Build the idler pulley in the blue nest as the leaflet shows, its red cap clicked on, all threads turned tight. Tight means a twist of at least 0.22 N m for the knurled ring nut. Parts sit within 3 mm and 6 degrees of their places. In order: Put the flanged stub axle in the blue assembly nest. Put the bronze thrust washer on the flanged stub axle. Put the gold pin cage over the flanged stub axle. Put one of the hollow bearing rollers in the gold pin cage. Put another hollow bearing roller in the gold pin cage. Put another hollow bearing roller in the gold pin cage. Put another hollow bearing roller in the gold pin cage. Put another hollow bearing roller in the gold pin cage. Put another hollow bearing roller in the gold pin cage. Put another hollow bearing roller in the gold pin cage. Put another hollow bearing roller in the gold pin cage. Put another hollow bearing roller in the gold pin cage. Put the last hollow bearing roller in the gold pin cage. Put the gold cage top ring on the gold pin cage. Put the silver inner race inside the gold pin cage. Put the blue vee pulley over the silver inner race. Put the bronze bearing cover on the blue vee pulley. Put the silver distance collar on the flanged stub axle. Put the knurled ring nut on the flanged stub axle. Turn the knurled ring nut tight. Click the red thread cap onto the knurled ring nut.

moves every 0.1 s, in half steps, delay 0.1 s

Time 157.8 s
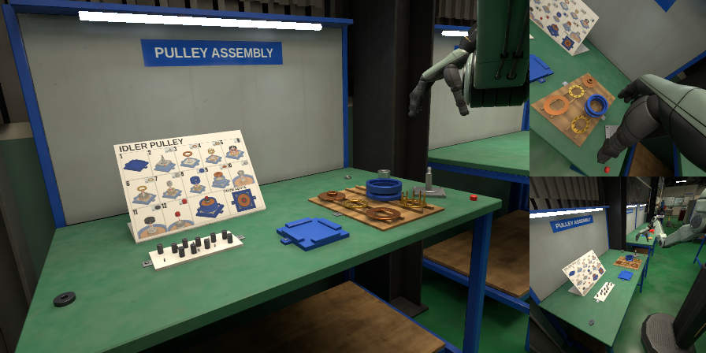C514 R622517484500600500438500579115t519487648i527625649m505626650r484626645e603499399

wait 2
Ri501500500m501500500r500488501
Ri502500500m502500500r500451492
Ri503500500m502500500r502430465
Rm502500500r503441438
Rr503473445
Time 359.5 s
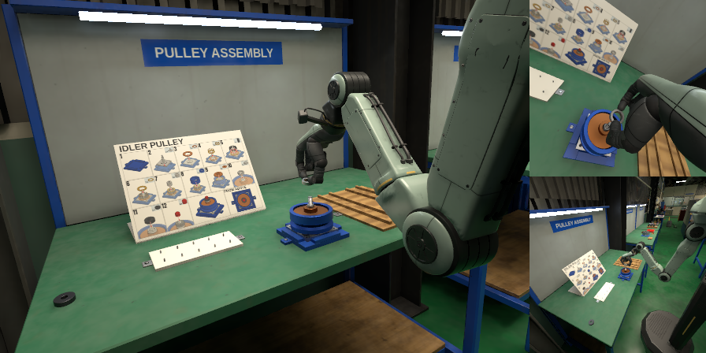C514 R524555452490600500470497595014t523533629i523578631m508554576r487552568e565556364

R504484501
R504512501
R502544501
R502552500
R502542500
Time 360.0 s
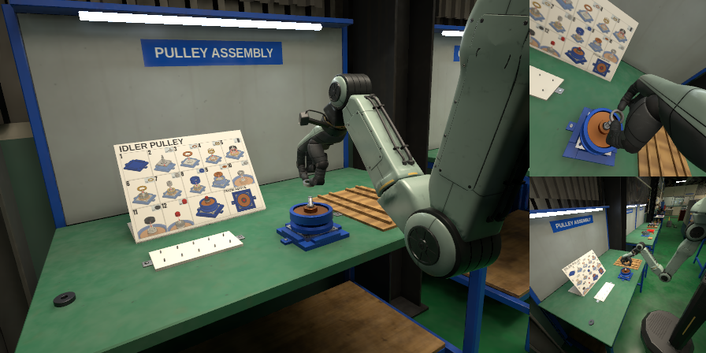C514 R525558452490600499470498595014t523533629i523578631m508554576r487552568e566557362

R500524500
R500508500
hold
hold
R500506502490502501500
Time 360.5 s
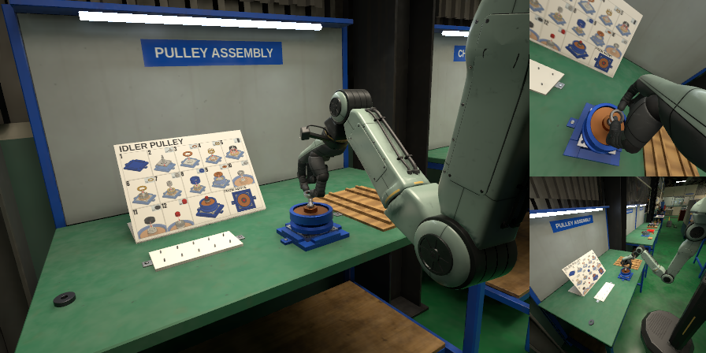C514 R525564452490600500470497595014t523533629i523578631m508554576r487552568e567558358

R501516506480500501500
R501524506486500502500
R500528502
R500526498
R500518498
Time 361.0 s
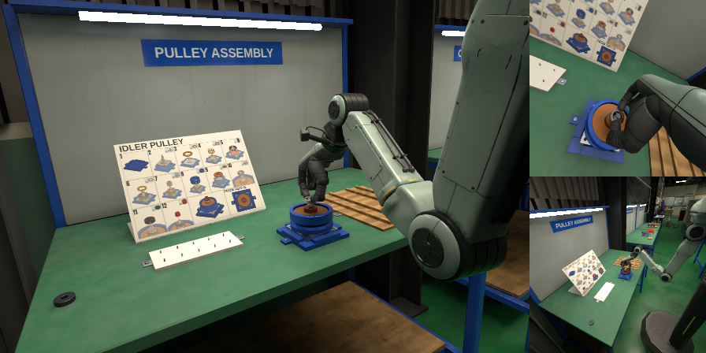C514 R525569452489599490471507595014t523533629i523578631m508554576r487552568e566557361

R500512500
hold
hold
hold
Rt500503499i501497499
Rt501500500i500499500
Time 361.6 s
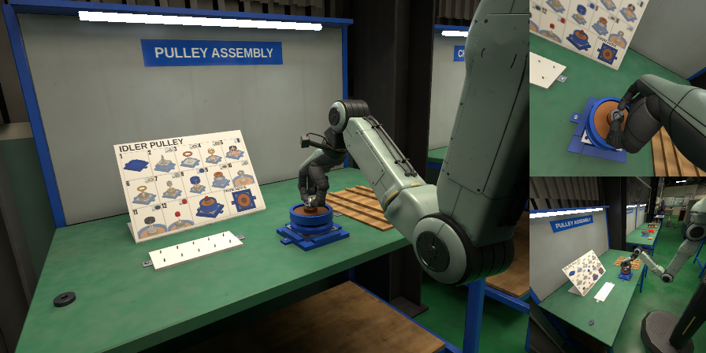C514 R525571452489599490471506595014t523533629i523578631m508554576r487552568e567557360

Rt500499500i500501500
hold
Rt500498500i500501500
Rt500498500i500502500
Rt500494500i499505499m500500501r500500501
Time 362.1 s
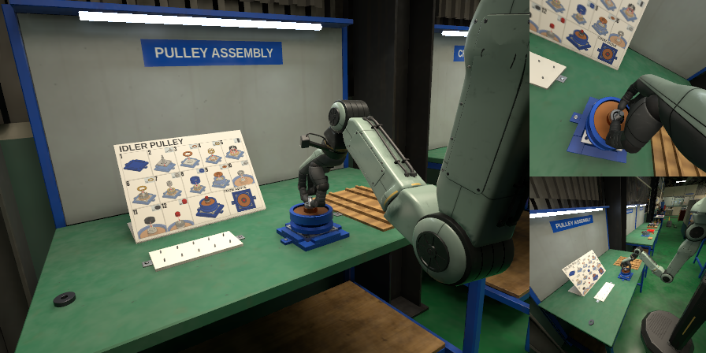C514 R525572452489599490471506595016t523532629i523579632m508554576r487552568e567557359

Rt499492501i499509499m500499506r500498505
Rt498492502i499509499m500500507r500499506
Rt498496500m500500507r500499506
Rt499499499m500500507r500499506
Rm500499506r500498505
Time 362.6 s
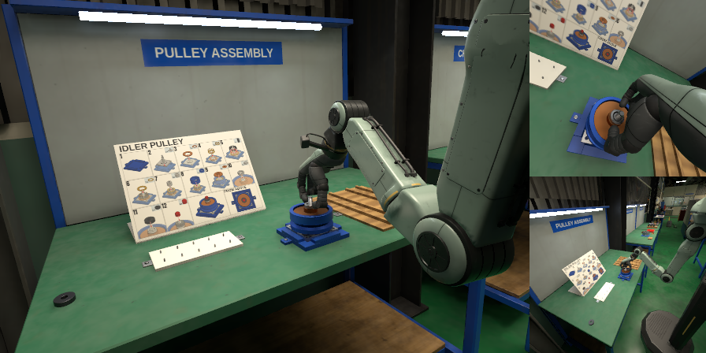C514 R525572452489599490471506595030t522522630i522589631m508553583r487550574e567557359

R498488499r500499504
R491468496
R470458489500498500500m500500501
R442460475500496500500
R418470463500494498500
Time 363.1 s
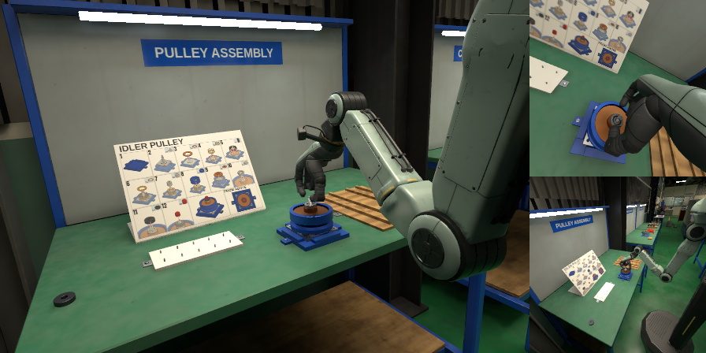C514 R522566451489599491470506595030t522522629i522590630m508552589r487549579e565557362

R407480458501492498500
R402490457504490499500
R400494457502490500500
R400498457502488500500
R400500457504488501500
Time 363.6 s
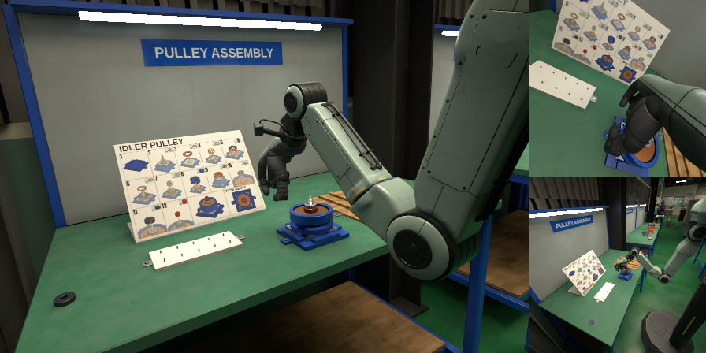C514 R497561439492599492463505593030t522522629i522590630m508552590r487549579e557556362

R402504457504488501500
R402504457502486500500
R402506457502486500500
R400508457504488499500
R400510457504486501500
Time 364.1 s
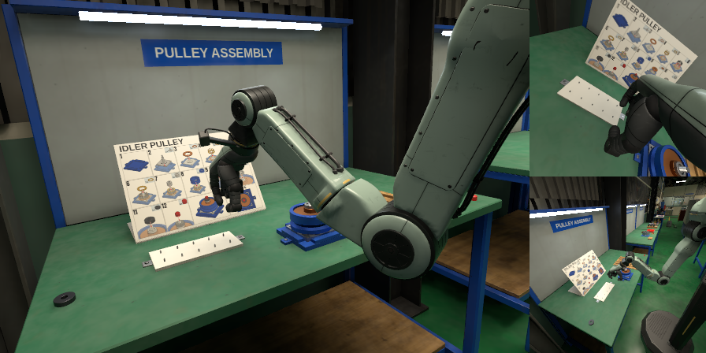C514 R470562427494600494452502588030t522522629i522590630m508552590r487549579e546554361

R402510457504486501500
R402512457504486499500
R402514457504486499500
R403516459504488501500
R403516459502488501500
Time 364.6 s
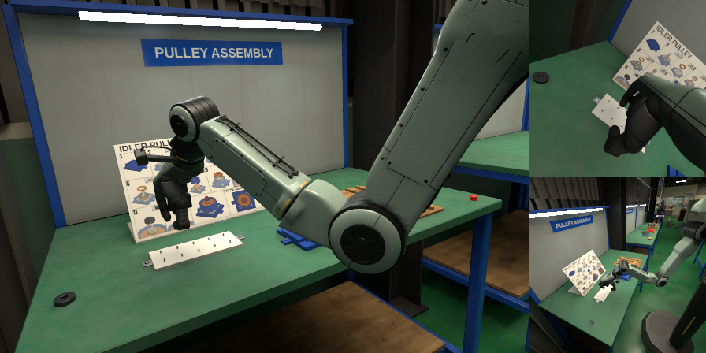C514 R442565415497600498441500581030t522522629i522590630m508552590r487549579e533549360

R405518458502488501500
R405522458504488501500
R403524459504490501500
R403526461502490501500
R408532462502490501500
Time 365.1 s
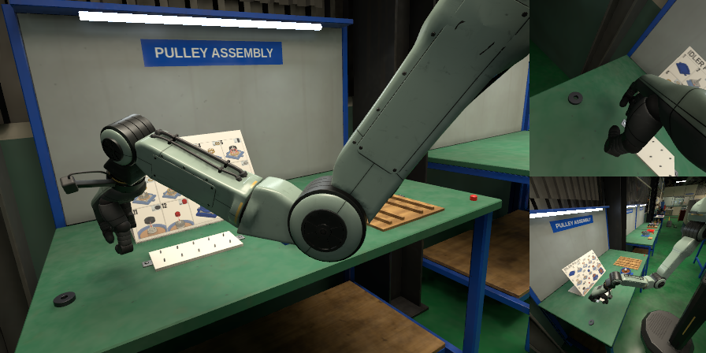C514 R416571402498600501433498574030t522522629i522590630m508552590r487549579e518542358

R415536464502492501500
R429540471
R449544480
R470538489
R489520499500500502500
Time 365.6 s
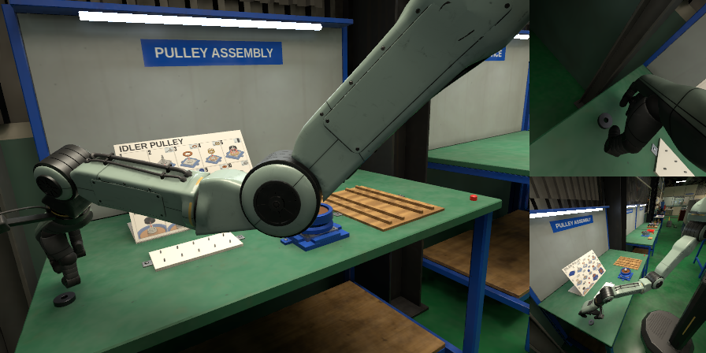C514 R394581393499600502428498570030t522522629i522590630m508552590r487549579e504531355

hold
hold
R502500501
hold
hold
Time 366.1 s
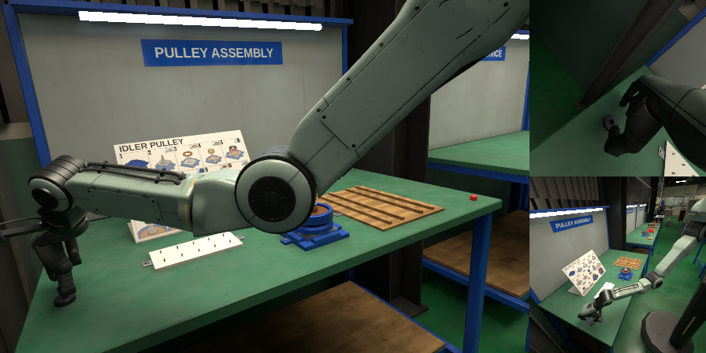C514 R393584392498600502428497570030t522522629i522590630m508552590r487549579e503530355

R500498502
hold
R500500502
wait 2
R504514501
R508528500
R506532500
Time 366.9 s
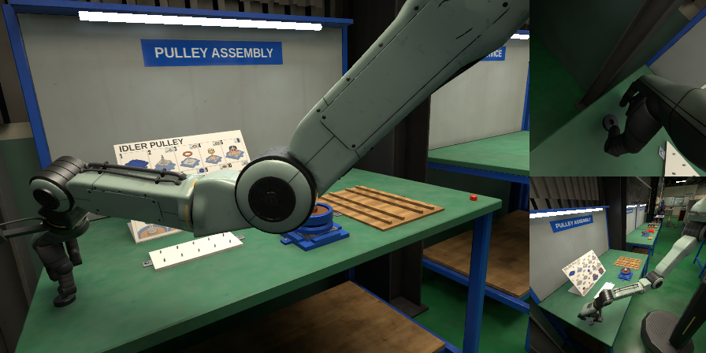C514 R393585393498600502428497570030t522522629i522590630m508552590r487549579e503530355

R502528500
R500524500
R500518500
R500508500
hold
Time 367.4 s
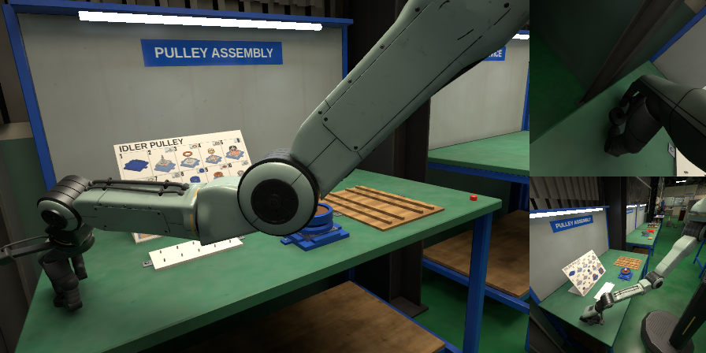C514 R394592393498600502428497570030t522522629i522590630m508552590r487549579e504531355

hold
Rt500501500i500498500
Rt501505500i501495500
hold
Ri501495500
Rt500503500i500495500
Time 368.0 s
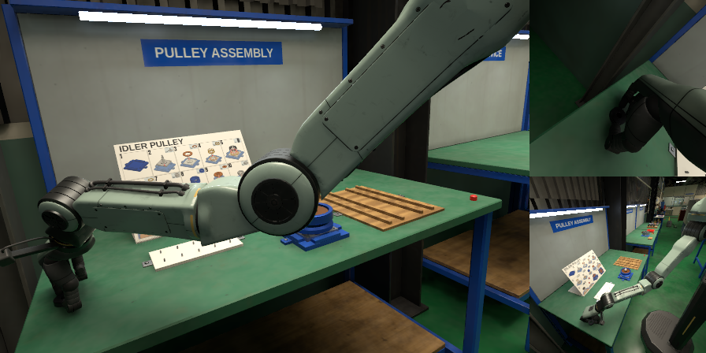C514 R394593393498600502428497570023t522527628i523586630m508552590r487549579e504531355

Rt500503500i500495500
Rt500503500i500498500
Rt500499500
Rt500502499i500497498m500500497r500500498
Rt501504499i501494498m500499496r500500496
R500500500i501495498
R500490500t500505499i501493498m500500496r500500497
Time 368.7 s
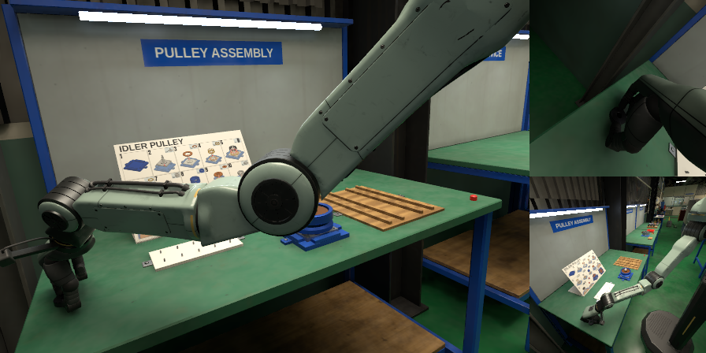C514 R394593393498600502428497570019t522529628i523582630m508552586r487549577e504531355

R502476501m500500496r500500497
R512462505m500500496r500500497
R525452510m500500496r500500497
R546450519m500500496r500501497
R563452529498498499500
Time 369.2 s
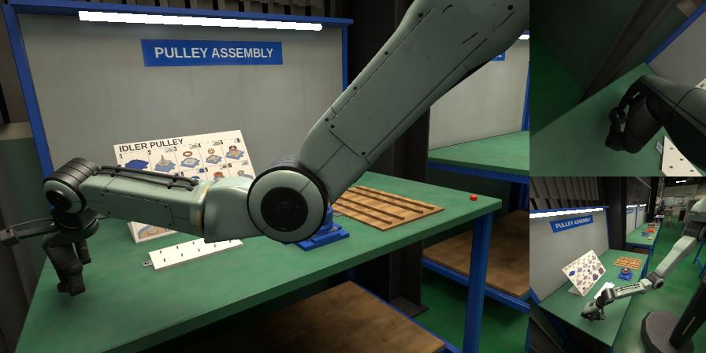C514 R398584394497600502429496570018t522530629i523581630m508552580r487549572e507534355

R579458536t500505498m500501497r500501497
R588460539
R593462542
R595466542m500501499r500502498
R598470543500498498500
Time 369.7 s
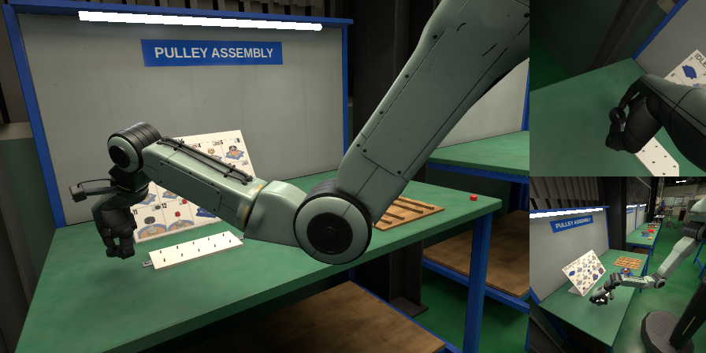C514 R421572405497600502428497569018t522530629i523581630m508553577r487550569e522544358

R598472543
R598474543
R598476543
R598476543500498498500
R598478545
